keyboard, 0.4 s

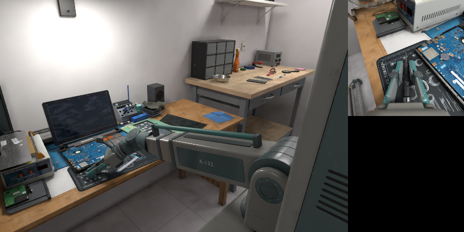R -329 554 743, -81 55 -19, -23 0 97, 15. Base. Camera 576, 0 38 92, 100 -1 0

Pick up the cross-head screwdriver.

> a2 s1 i4 l17
